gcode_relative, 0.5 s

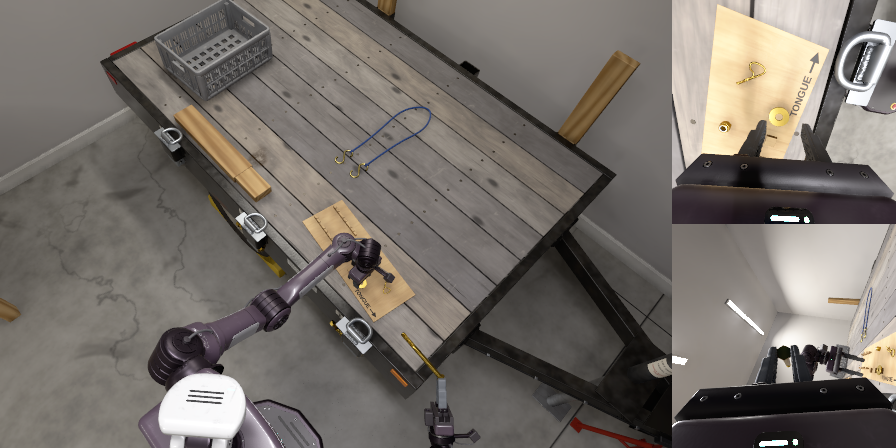R 545 -210 985, 58 67 46, 40 26 -88, 18. L 646 181 821, 0 0 -100, -100 -9 0, 49. Base. Camera 153 -151 2246, 35 34 -88, 74 -67 4

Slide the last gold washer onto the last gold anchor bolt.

T1 G91 G1 X0.0 Y0.0 Z0.0 A0.0 B0.0 C0.0 S0.0
T2 G91 G1 X5.3 Y3.6 Z-24.5 A0.0 B0.0 C0.5 S49.2
